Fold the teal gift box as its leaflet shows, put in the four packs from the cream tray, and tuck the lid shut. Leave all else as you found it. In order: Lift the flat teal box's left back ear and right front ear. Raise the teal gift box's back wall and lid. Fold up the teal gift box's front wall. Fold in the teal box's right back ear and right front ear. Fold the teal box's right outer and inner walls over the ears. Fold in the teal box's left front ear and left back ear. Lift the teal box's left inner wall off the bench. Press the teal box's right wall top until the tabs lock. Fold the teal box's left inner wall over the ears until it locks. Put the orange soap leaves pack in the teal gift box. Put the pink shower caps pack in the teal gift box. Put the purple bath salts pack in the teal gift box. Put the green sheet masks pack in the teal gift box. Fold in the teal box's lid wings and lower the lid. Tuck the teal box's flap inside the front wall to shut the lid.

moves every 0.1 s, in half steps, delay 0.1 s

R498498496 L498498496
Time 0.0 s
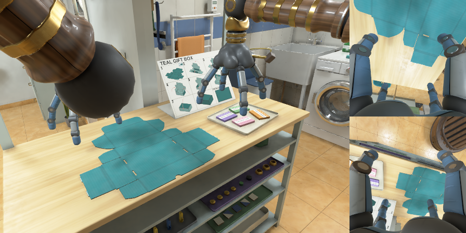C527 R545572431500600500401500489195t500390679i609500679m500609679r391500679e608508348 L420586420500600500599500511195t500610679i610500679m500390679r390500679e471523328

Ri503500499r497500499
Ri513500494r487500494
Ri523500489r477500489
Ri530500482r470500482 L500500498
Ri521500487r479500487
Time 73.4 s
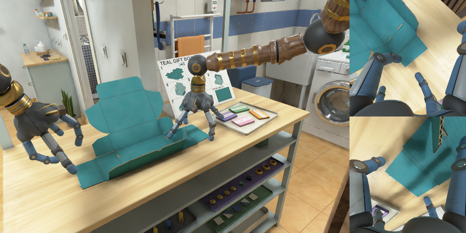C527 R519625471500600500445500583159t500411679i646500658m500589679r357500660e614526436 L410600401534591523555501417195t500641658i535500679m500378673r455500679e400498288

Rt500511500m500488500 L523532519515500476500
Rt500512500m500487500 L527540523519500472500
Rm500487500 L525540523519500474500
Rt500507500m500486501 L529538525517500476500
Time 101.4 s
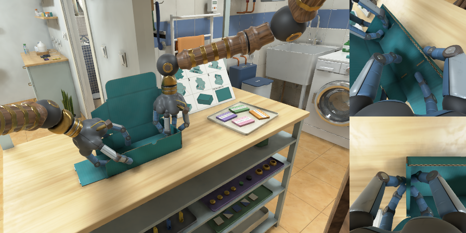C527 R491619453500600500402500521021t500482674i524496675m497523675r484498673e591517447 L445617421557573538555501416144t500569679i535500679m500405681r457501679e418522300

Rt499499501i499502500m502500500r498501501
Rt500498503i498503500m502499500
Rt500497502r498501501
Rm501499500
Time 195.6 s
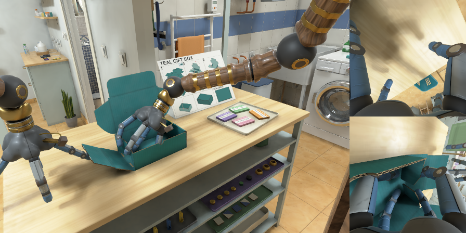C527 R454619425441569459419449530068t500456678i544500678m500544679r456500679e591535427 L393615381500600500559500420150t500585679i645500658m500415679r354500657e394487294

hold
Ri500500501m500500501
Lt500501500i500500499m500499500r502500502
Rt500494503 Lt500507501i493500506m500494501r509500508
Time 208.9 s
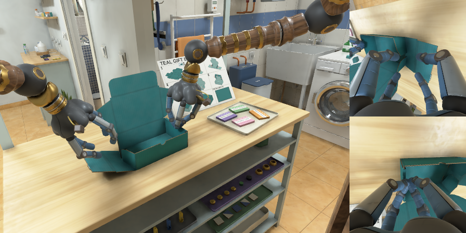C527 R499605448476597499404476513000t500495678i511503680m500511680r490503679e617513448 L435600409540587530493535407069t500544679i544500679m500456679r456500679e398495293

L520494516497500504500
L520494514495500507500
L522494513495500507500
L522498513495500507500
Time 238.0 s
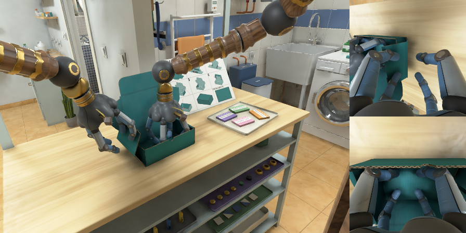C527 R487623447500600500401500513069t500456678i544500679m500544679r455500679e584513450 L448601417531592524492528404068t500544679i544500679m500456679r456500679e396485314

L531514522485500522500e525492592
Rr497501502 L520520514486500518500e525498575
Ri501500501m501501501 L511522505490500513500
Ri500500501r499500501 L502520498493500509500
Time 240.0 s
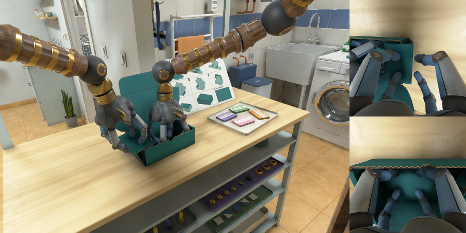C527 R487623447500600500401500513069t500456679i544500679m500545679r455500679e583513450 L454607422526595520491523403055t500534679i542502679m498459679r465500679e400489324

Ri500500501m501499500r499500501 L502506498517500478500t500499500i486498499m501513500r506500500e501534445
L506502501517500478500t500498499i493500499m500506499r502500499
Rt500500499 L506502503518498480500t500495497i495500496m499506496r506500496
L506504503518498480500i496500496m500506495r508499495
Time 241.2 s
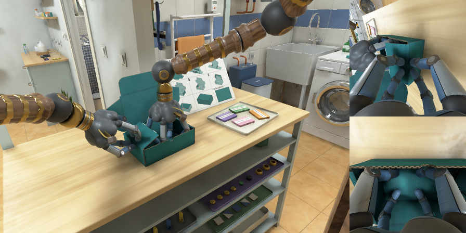C527 R487623447500600500401500513069t500455678i544500679m500544679r455500679e583513450 L456608423558568545506552415027t500522677i525500676m501475676r480501676e410514298

L502500500t500498499i497501499m499502499r503499499
R502498500 L502498500t500497499i496501498m499503499r504499498
Lt500497499i495501498m500504499r505499498
Rr500501500 Lt500497499i495500498m500505498r505499498
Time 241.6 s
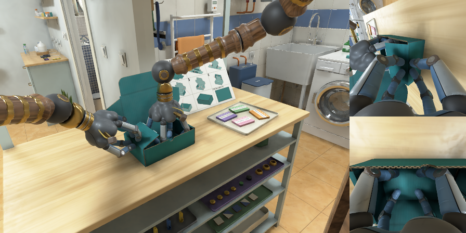C527 R487623447500600500401500513069t500455678i544500679m500544679r455500679e583513450 L456608423558568545506552415024t500520676i524500676m500477675r481501675e410514298

Rr500501500 Lt500497499i495500498m500505498r505499498
Lt500497499i495500498m499505498r506499498
Ri500499500 Lt500496499i495500498m500505498r506500497
R502504498r501500500 Lt500496498i495500498m500505498r506500497
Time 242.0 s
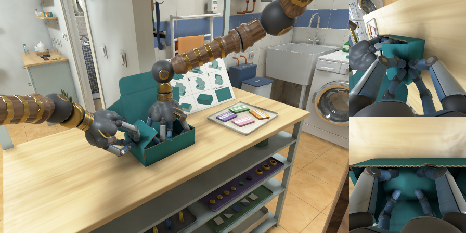C527 R487623447500600500401500513069t500455678i544501679m500544679r455501679e583513450 L456608423558568545506552415014t500516674i518500673m500482673r487500673e410514298

R502510498 Lt500501501i501500501m499499501r500499501
R502512498 Lt500504502i505501503m499495503r495500503
Lt500510505i508501507m499491507r486500507
Ri500501500 Li508501506m500491507r484500507
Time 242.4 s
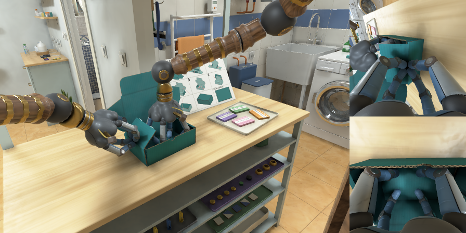C527 R487624447500600500401500513069t500455678i544499678m500544678r455500679e583513450 L457608423558568545506552415013t500516675i517500673m500483673r488500673e410514298

Li506500505m500493506r491500504
Ri500501501r501500500 Li505500503m499494504r498500501
L504500502m499494503
L506502501502500498500
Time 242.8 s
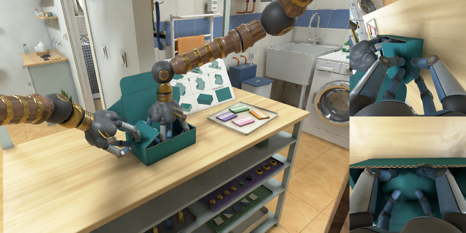C527 R487624447500600500401500513069t500455678i544499678m500544678r455500679e583513450 L456608423558568545506552415026t500524679i523500679m501478679r475500679e410514298

Ri500502501m500501501 L508502503505500493500m499494502
L508502503509500491500r501500500
L508502503507500493500
R504510498500500500500i500502501 L506502503503500496500m501493503
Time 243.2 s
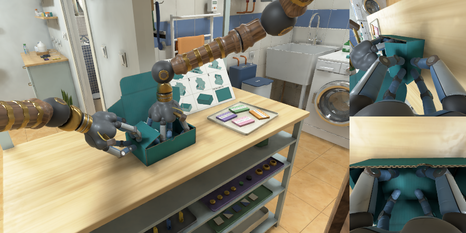C527 R487624447500600500401500513069t500455678i544499678m500544678r455499678e583513450 L457608423561563548509555417027t500524679i526500680m499477679r476500679e414519295

Rr502501500 Li499500499
Rr502501500 Li498500499
Ri501503501 Li498500499m502492503
Rr502501501 L504500502
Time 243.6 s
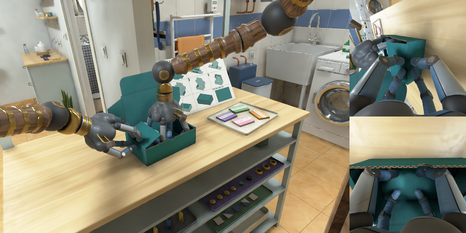C527 R487624447500600500401500513069t500456678i544499679m500544679r455500679e583513450 L457608424562561549509556418029t500524679i525500680m500475680r476500679e415519295

Rm500502501 Li499500499m501498500
Rr502501501 Lm500504498
Ri501503501 L502500502495500507500m500505498
L502498504486500518500i499500500
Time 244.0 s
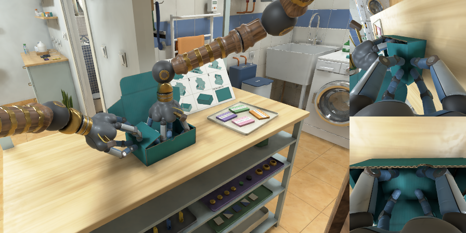C527 R487624447500600500401500513069t500455678i544500679m500544679r456500679e584513450 L458608424562561549509556418033t500524679i524500679m501471681r476500679e415519296

Rt500500501 L504496503481500526500m499504499e443422557
Rm500501501 L506494503477500529500
L506494503477500529500i497501499m498504499
R502512498 L506496503477500529500
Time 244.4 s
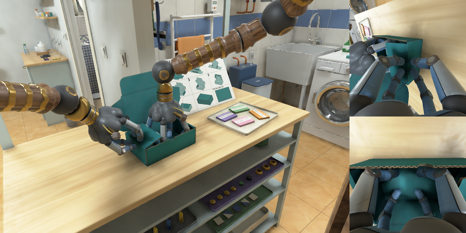C527 R487623447500600500401500513069t500455679i544500679m500544679r456500679e583513450 L457608424551576540501546411030t500524679i525499679m501474680r476500679e405504306

Ri501502501 L506496503477500529500i497501499m498504498e483430593
L508498503477500527500
Rr501500500 L506500503481500525500
Rt500501499 L504504502486500518500
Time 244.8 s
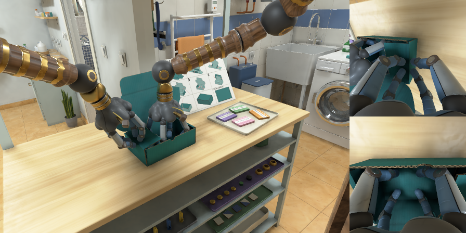C527 R487623447500600500401500513069t500455679i544500679m500544679r456500679e583513450 L458607424534590526493530405027t500524679i523501678m499477678r476500679e400489323

L502510500491500511500i500499501
L502516500m500500501e509500525
Rm500502500 L502518498498500502500i501498501m500499501
Rt500499501 L502524498498500502500m501498501
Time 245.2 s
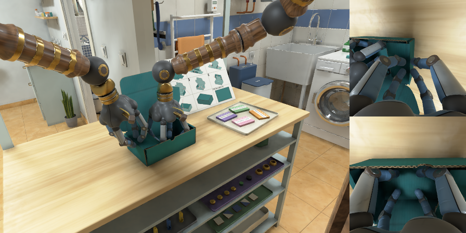C527 R487623447499600500401499513068t500456678i544500679m500544679r456500679e583513450 L458607425526595520491523403026t500524679i522502678m499479678r476500679e401485331

L502528498i502497502
Rm500501500 L500530498m501498502
Rr502500500 L500530498497500504500i502497503m501497502
Li502498503m501497503
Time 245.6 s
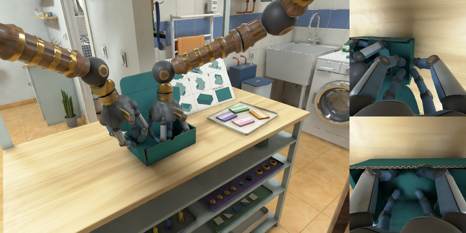C527 R487623447500600500401500513070t500456679i544501679m500545679r455500679e583513450 L458607425526594521491524403026t500524679i523500677m500478677r476500679e401486331

Lm499496504
Li500503501m496497503
Rm499500501r501500500 Li499504500m495500501
Li499505500m495501500
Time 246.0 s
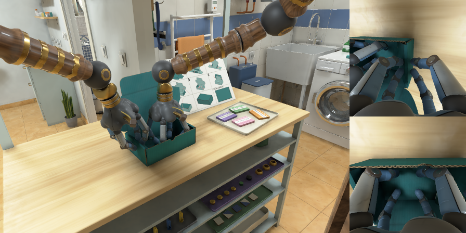C527 R487624447500600500401500513069t500456679i544500679m500545679r456500679e583513450 L458611425525595519490522403030t500524679i525496680m503474680r476500679e402487333

Ri501501501 L502504496495500507500i499505499m494501499
Rm499500500 L508508501486500516500i498506499m494502499
Rr501500500 L511512505481498523500i498507499m494503498
Ri502501501 L509514505479498527500i499506499
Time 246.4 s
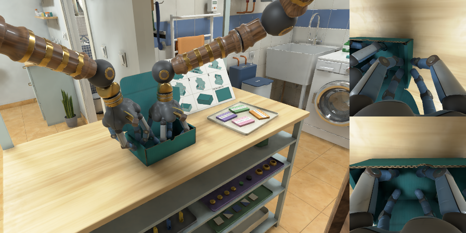C527 R487623447500600500401500513069t500456679i544500679m500545679r456500679e583513450 L459611425520597515489518402030t500524679i524497680m501474680r476500679e404486338

L506518503481500525500i499505499m496503498
L504520500484500518500e538498562
L500522498490500513500i499503499m498502499
Rt500500499 L500524496495500509500t500499500i498502499r500499499
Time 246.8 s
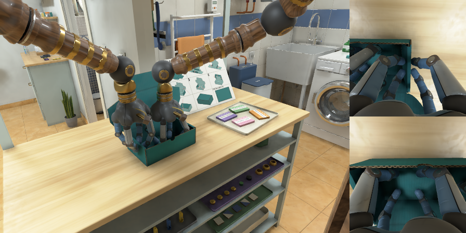C527 R487624447500600500401500513069t500456679i544500679m500545679r456500679e583513450 L460614427503600502488502401029t500525679i525502679m499476679r476501679e413484354

L497526492497500504500
Rm499499500r500499500 L497528492r501498499
Rt500500501 L497526492t500497499m496504499
Rt500500501 L495520493i496504499r502497500
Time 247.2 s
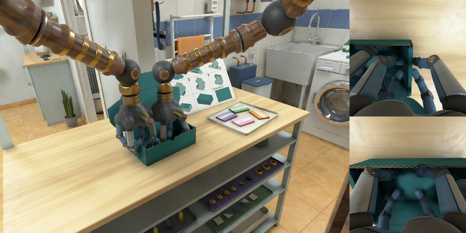C527 R487624447499600500401500513069t500456678i544500679m500545679r456500678e583513450 L461618427500600501488501401032t500526680i526499679m501474679r475501679e414486355

Li495505499m495505499
Li494505498
Lt500496498i493506497m494506498r503497499
Ri503500501 Lt500490496i486503494m497513494r512498495
Rr500499501 Lt500483491i475502486m498525486r523499487
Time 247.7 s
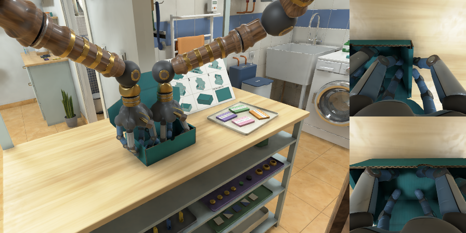C527 R487624447500600500401500513069t500456679i544500679m500545679r456500678e583513450 L461618427500600501488501401032t500525679i527498680m502474680r475501679e415486355

Lt500475486i464502478m498535478r533499479
Lr531498480
Rm500499501 Lt500479487i471508481m492529481r526495483
Lt500485491i483504489m498520487r517495489
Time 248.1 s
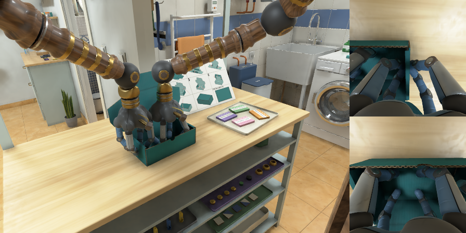C527 R487624447500600500401500513069t500455679i544500679m500544679r456500679e583513450 L460619426500600500488500401009t500516675i513497673m503487673r487504673e415487355

Lr517494489
hold
Li483505489m498521485
Ri503501501r499500500
Rm500501500 Li483506489r516493490
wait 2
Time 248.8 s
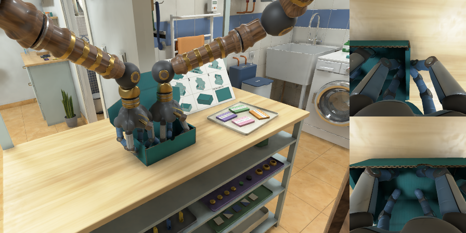C527 R487624447500600500401500513069t500456679i544500679m500544679r456500679e583513450 L460619426499600500488500401009t500516676i514497674m503487673r487504673e415487355

Ri503501501r499500501 L504504498t500485490i484507490m498522484
L504508498
L504512498m498523483r516492490
L504516498
L504520498
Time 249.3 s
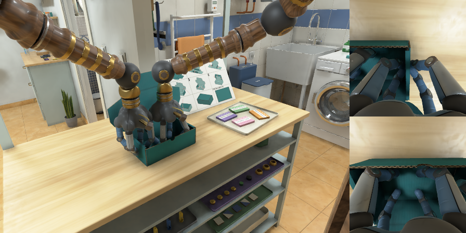C527 R487624447500600500401500513069t500456679i544500679m500544679r456500679e583513450 L460619426499600500488500401009t500516675i514498673m503487673r487504673e415487355

Rr498500501 L504524498i480502486m497519487r519496487
L504530498
Ri504501501 L504532498
Rm500500501 L504534498
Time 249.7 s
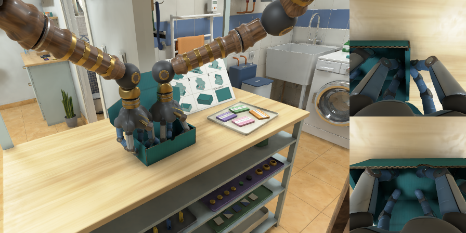C527 R487624447500600500401500513069t500456679i544500679m500544679r456500679e583513450 L460620426499600500488500401009t500516674i514497673m504487672r488505672e415488355

hold
Ri504500502
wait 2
L503528496t500488493i483502490m496516491r515495491
L503524496t500492496i488502494m496510495r509495495
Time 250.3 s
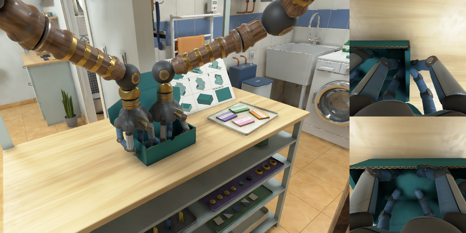C527 R487623447500600500401500513069t500456679i544500679m500544679r456500679e583513450 L459620426499600500488500401008t500516674i514498672m504488672r489505671e416488355

R502512498500500500500m501500500 L504520498t500495498i492503497m496506498r505495498e509510505
L504518498t500497499i495503499m496504499r502495500
Lt500498500i497502500m496502500r501495501
Lt500499500i498502500m496501501r499495502
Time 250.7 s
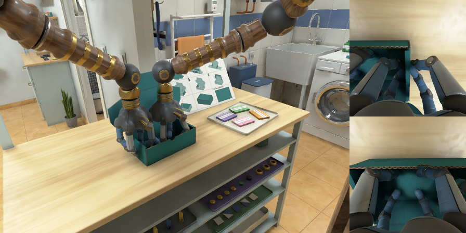C527 R487624447500600500401500513069t500456679i544500679m500544679r456500679e583513450 L459620426500600500488500401010t500517675i515498674m503487673r488505672e416488356

Rm501501500 Lt500499500i499502500m497500500r499495501
Lt500499500i500502500m497500500
Rr497500501 Lm498500500r499496501
Lt500500501i500502500
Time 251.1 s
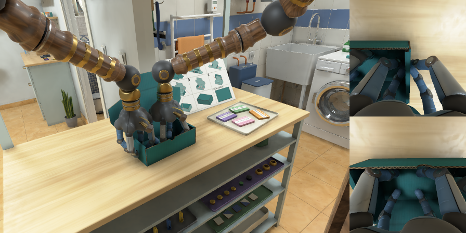C527 R487624447500600500401500513069t500456679i544500679m500544679r456500679e583513450 L459622426499600500488500401013t500518676i516498675m503485674r486504674e416488356

L504506498m498500501
Li501502500r500497500
Lt500500499i501501500m499500500r500498500
Li500501500m500500499r500499500
Lt500501500i500499500r499500500
Li501500500m500499500
Lt500502500i502500500m500498500r498500500
Ri503500501m500501501r497501501 Lt500503500i503500500m500497500r497500500
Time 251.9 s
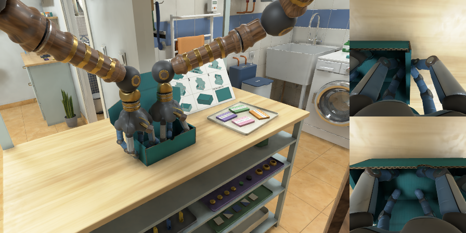C527 R487624447500600500401500513069t500456679i544500679m500544679r456500679e583513450 L460622426499600500488500401016t500519677i517497675m503484674r484504674e416489356

Lt500508501i507501501m499493501r492499501
Lt500516502i515502503m498485503r484497503
Li515502503m498484503r484497503
Li512501503m499488503r488498503
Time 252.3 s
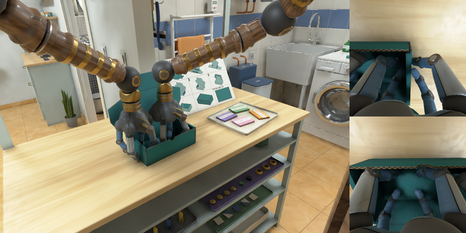C527 R487624447500600500401500513069t500456679i544500679m500544679r456500679e583513450 L460623426500600500488500401033t500529678i524498676m502476676r476503676e416489356

Lm499493502r494499502
Lr497499501
hold
Rr496501501 Li501501500
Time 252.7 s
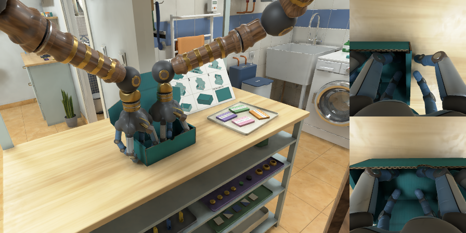C527 R487624447500600500401500513069t500456679i544500679m500544679r456500679e583513450 L460623426500600500488500401054t500537679i536500679m500464679r463500679e416489356

Lr499500500
L502498498
Rm499501501 L502496498
L500494498
L500494500
L500494500
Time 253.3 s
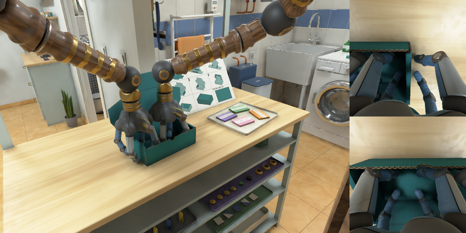C527 R487624447500600500401500513069t500456679i544500679m500544679r455500679e583513450 L460622426500600500488500401054t500537679i537500679m500464679r463500679e416489355

hold
Rr497501502 L500496498
hold
hold
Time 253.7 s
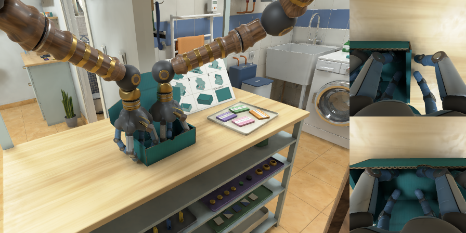C527 R487624447500600500401500513069t500456679i544500679m500544679r455500679e583513450 L460621426500600500488500401054t500537679i537500679m500463679r463500679e415488355

Rm499501500
Rr497501501
hold
Ri503499501
hold
Rr498501501
L500500498
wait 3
L502476498
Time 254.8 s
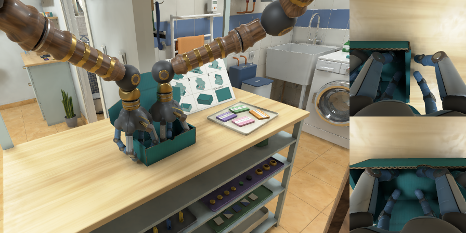C527 R487624447500600500401500513069t500456679i544500679m500544679r455500679e583513450 L460621426500600500488500401054t500537679i537500679m500463679r463500679e415488355

L502452498
Rm499501501 L500442500e482462500
L500444498e484462500
L495448493502500496500e476470483
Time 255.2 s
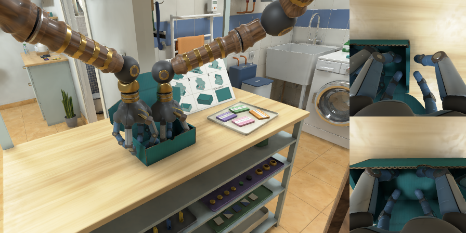C527 R487624447500600500401500513069t500456679i544500679m500544679r455500679e583513450 L460613426500600500488500401054t500537679i537500679m500463679r463500679e412483354

L488458487505500491500e467476464
L480476484508500487500
L476494483510500487500
L484510484509500489500
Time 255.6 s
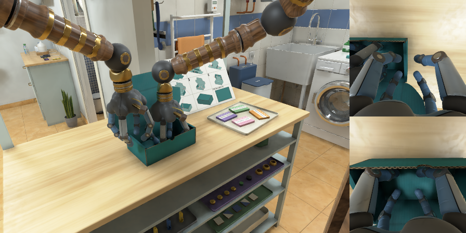C527 R487624447500600500401500513069t500456679i544500679m500544679r455500679e583513450 L457604424505600504488505401054t500537679i537500679m500463679r463500679e405477347

L491518491505500493500
L498520496
L502518498
L502522498i501499501
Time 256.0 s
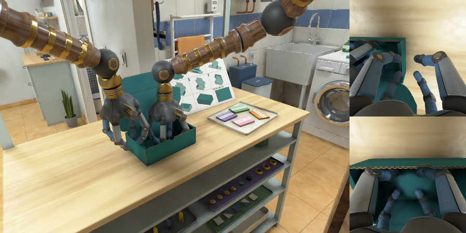C527 R487624447500600500401500513069t500456679i544500679m500544679r455500679e583513450 L455606422511599509489511401053t500537679i536501678m500464678r463500679e403480340

L500528498m501498501
L500528496i502498502m501497502
Rt500500499r499500501 Li502497503
L499518494i503497503m502496503
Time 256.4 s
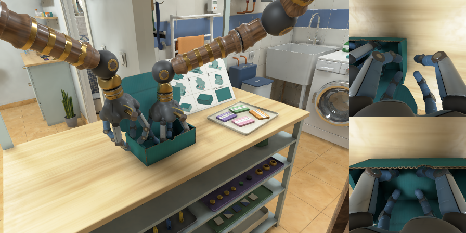C527 R487624447500600500401500513069t500456679i544500679m500544679r455500679e583513450 L455607422512599510489512401052t500537679i536502677m499465677r463500679e403481339

Ri502499502 L497504494i503496503e503494512
L495480493498500500500i503497503m502496503e492480501
Rt500499501 L495458493502500498500i502498502e484474488
Rm500503501r499502502 L497462494i499501500m500501500
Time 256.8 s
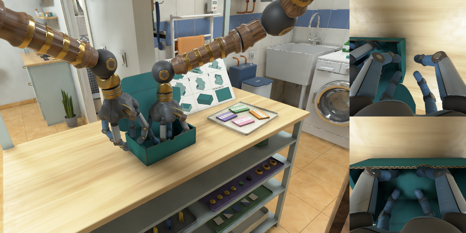C527 R486624447499600500401499513068t500456678i545499679m500543679r455499679e583513450 L454605422513599510489511401056t500537679i539498680m501461680r463500679e401479338

Ri502501501m500503500 L500484496m499502499
Li498502499
Rm500501500r499502501 L502500500500500500500i499501499
R504510500m500499500 L500498496
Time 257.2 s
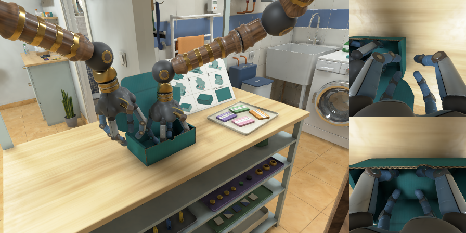C527 R487623447499600500401499513071t500456679i545500679m500546679r456500679e584513450 L454600421513599511489512401055t500537679i538500680m500462679r463500679e400476337

R509496505m500498500 L484490470
R511480511500498500500 L471480443
R512460513i499500500r499500500 L470474433e471470443
R511444511i498500499r500499499 L478476432500498500500e476470449
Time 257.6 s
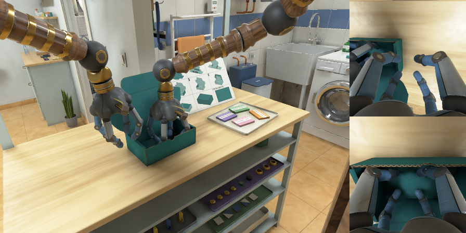C527 R488622449500600500401500512069t500456679i546500680m500545679r455501680e585512451 L450598415513599511489512401055t500537679i537500679m500462679r463500679e396474330

R509428507 L497482442498494500500
R510418503e511464527 L510486452498494498500
R524424499e525464525 L519488455496494498500
R546434496e545472519 L523488457496492500500
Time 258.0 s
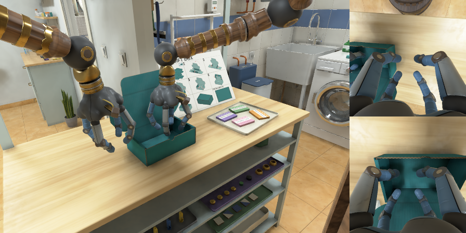C527 R490607450499600501401499512069t500456679i545500679m500544679r456501679e590506456 L448594402513598511492512401055t500537679i537500679m500462679r463500679e392470319

R569448492e566480512 L525488457498492500500
R589462489e581484506 L525488457498492500500
R597470488498504500500e593486499 L523488457498492500500
R599474488496508500500e598488492 L523488455498492500500
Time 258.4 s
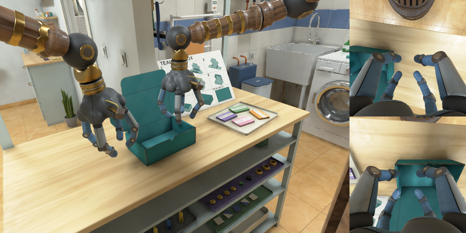C527 R506594449499600501401499512069t500456679i545500679m500544679r455501679e611500458 L453591392513599510499511401055t500537679i537500679m500462679r463500679e390469311

R599480488494510503500e603490483 L525488455498492500500
R601484488492512503500 L523488457498492500500
R601486490492514503500 L523488457496492500500
R600486490493516505500 L523488457496492498500
